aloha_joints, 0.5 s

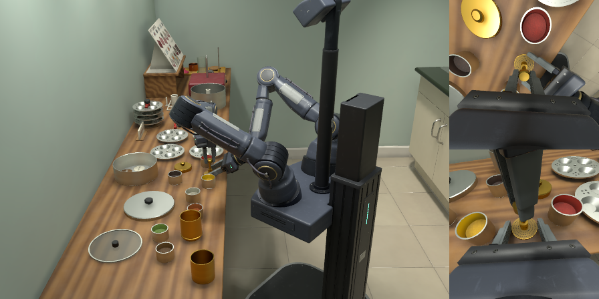R joints -13 67 25 122 16 -60 132, 439 121 17, 69 52 -50, 60 -80 0, 56. L joints 24 47 54 105 -60 70 -150, 442 124 73, 0 0 -100, -48 -88 0, 24. Torso joints 468. Base. Camera -790 1336 949, 62 -66 -43, -74 -67 -3
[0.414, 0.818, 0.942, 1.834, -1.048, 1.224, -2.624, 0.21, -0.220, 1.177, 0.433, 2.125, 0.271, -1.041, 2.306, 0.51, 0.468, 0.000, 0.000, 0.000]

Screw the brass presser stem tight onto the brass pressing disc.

[0.440, 0.849, 0.989, 1.834, -1.084, 1.257, -2.934, 0.11, -0.220, 1.176, 0.433, 2.125, 0.271, -1.039, 2.305, 0.41, 0.468, 0.000, 0.000, 0.000]
